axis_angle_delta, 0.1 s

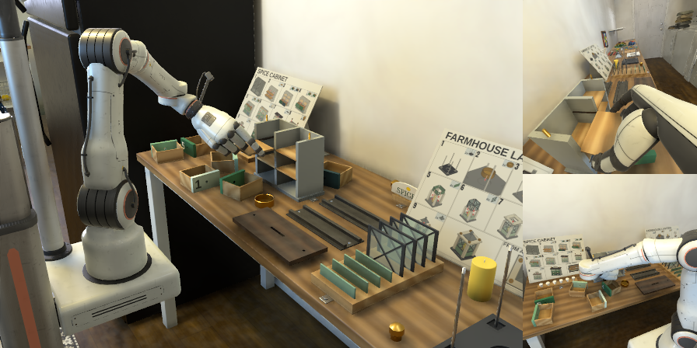R 563 172 137, 70 -7 -71, -9 -100 1, 71, tips 21 4 177, 22 128 178, 9 64 89, -14 61 79, -31 59 72. Base. Camera -219 -1158 694, 48 78 -39, 85 -53 -2

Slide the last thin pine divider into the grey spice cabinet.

position: 0.1 0.1 -0.1; rotation: 0.76 0.22 -0.61 0.8; gripper: 5.6; thumb: 0.1 1.8 0.0; index: 0.0 -1.8 0.0; middle: 0.0 0.0 0.0; ring: 0.0 0.0 0.0; little: 0.1 0.0 0.0
base: 0.0 0.0 0.0
